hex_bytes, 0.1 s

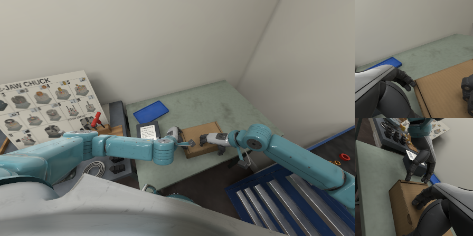R 158 529 230, -1 100 1, -84 -1 55, 71, tips 15 4 125, 21 90 125, 4 90 125. L 25 531 278, 46 88 13, 32 -3 -95, 76, tips 15 -1 125, 21 -93 126, 4 -92 125. Base. Head 14 52. Camera 616, 0 79 62, 100 0 0

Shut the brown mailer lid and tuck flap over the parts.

8057FB800800800800417800800800800800800800800800800800800800800800642800800800800800800800800800800800800800800
